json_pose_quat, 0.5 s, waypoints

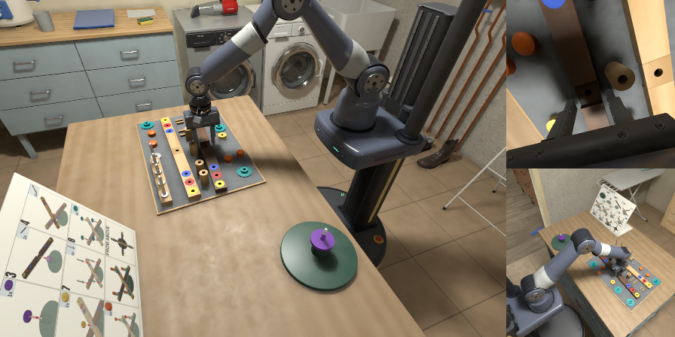R 591 -107 33, 0 0 -100, 100 -2 0, 48. Base. Camera 718 700 636, -27 -69 -67, -94 34 2
{"arm": {"position": [0.591, -0.107, 0.033], "rotation": [0.002, -0.715, -0.699, 0.001], "gripper": 0.048}, "base": [0.000, 0.000, 0.000]}

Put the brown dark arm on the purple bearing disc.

{"arm": {"position": [0.591, -0.107, 0.024], "rotation": [0.001, -0.714, -0.701, 0.001]}}
